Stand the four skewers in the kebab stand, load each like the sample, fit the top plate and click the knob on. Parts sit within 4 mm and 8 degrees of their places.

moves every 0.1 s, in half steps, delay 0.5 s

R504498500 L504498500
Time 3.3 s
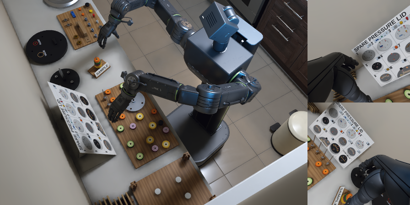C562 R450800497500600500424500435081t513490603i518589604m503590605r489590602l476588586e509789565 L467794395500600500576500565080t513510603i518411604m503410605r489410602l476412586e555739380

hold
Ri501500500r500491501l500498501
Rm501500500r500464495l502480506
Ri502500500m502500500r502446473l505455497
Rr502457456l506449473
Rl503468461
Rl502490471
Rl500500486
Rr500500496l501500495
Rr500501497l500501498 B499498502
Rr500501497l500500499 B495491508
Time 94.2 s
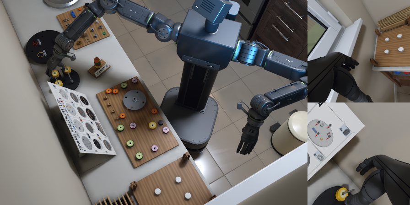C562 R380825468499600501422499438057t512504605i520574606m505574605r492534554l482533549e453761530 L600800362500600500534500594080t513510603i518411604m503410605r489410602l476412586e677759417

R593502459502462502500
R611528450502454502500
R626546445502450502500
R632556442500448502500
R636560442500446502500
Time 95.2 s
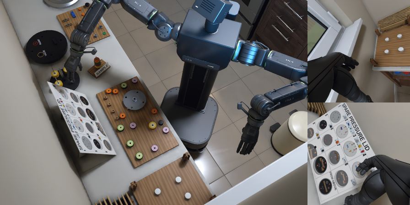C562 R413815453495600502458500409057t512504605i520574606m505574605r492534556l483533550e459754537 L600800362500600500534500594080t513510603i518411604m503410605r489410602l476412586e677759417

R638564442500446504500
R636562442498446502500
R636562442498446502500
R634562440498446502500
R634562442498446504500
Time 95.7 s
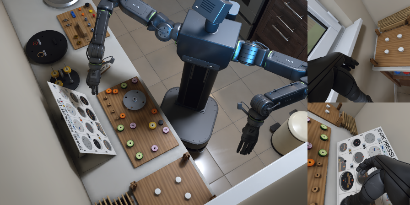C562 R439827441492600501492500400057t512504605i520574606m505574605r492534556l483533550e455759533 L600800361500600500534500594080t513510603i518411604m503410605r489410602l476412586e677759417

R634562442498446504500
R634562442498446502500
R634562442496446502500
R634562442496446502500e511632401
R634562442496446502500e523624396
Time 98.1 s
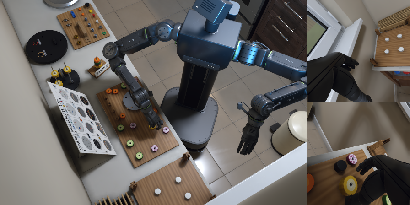C562 R506866411491599489576500435057t512504605i520574606m505574605r492534556l483533550e453816493 L601800361500600500534500594080t513510603i518411604m503410605r489410602l476412586e677758417

R500524502t500507500i500493500m500496500
R500512502t500505500i500498500m500498500r500500499l500500499
Rt501509499i499497499m500496499r500500498l500500498
R500500502t501512498i499495499m500493499r500500497
R500496502t501509498m500494499l501500498
R498484504t500509498i500494499m500493499r500500498l501500498
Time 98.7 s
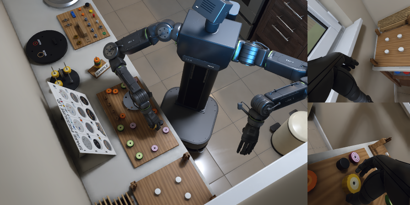C562 R505870411491599489576500435040t512512605i520566606m505565605r492534556l483533550e454817493 L601800361500600500534500594080t513510603i518411604m503410605r489410602l476412586e677758417

R490468507500502498500r500500498
R466456523500510498500t500510499r500500498l500500498
R437450539500518500500r499500498l500500498
R408452557500528500500t501512499r499500498l500500498
R389460568500534500500t501512498r500500498
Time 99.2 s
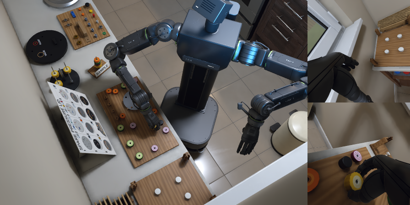C562 R505871411491599489576500435035t513516604i520564605m505564605r492534553l483533548e454817493 L601800361500600500534500594080t513510603i518411604m503410605r489410602l476412586e677758417

R379464573500536500500r500501498l500501499
R375468575500536500500l500501499
R375468577500536500500
R373468577500538500500
R373468577500538500500r500501499l500501499
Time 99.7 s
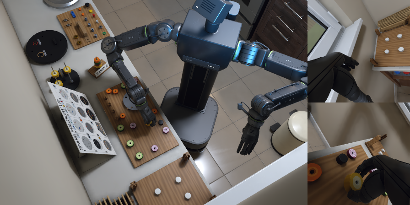C562 R496863417490599490569500428035t512515605i520563605m506563605r492534550l483533545e449806504 L601800361500600500534500594080t513510603i518411604m503410605r489410602l476412586e677759417

R371468575500538500500
R371470575502538500500
R371468575502538502500
R371468575500540502500
R371468577500540502500
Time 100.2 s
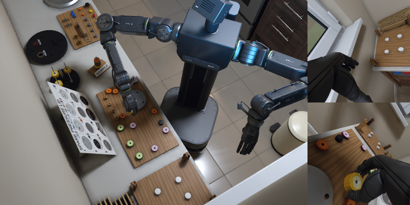C562 R472857431488599492550499413035t513516605i520563605m506563605r492534548l482534544e447781520 L600800361500600500534500594080t513510603i518411604m503410605r489410602l476412586e677758417

R371468577500540502500
R371468577500538500500
R371468577500538500500
R373468577500538500500
R373468579500538500500
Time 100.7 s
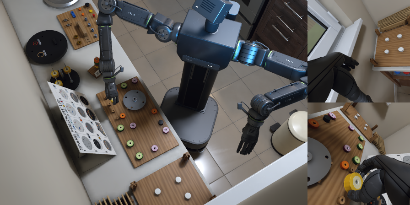C562 R447852445487599496527500404035t513516605i520563605m506563605r492535548l482535543e452763529 L600800361500600500534500594080t513510603i518411604m503410605r489410602l476412586e677758417

R373470579500538500500
R373470577500538500500
R373470577502538502500
R377470575502538502500
R383470572502536502500
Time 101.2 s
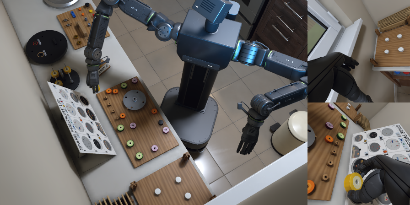C562 R422846459487599499502499400035t513516605i520563605m506563605r492535548l482535543e456761537 L600800362500600500534500594080t513510603i518411604m503410605r489410602l476412586e677758417

R404474559500530502500
R429480545500522502500
R458488527
hold
hold
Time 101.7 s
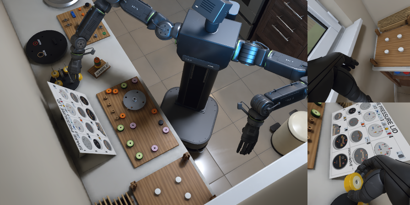C562 R398840474487599503477500403035t513516605i520563605m506563605r492535548l482535543e457764539 L600800362500600500534500594080t513510603i518411604m503410605r489410602l476412586e677758417

hold
hold
hold
hold
hold
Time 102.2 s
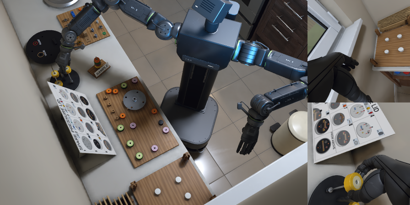C562 R386838481487599504465500406035t513516605i520563605m506563605r492535548l482535543e456766538 L600800362500600500534500594080t513510603i518411604m503410605r489410602l476412586e677758417

R504498500
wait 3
R504512502500502500500
R504526502
R504546502
R504562502
R502584502
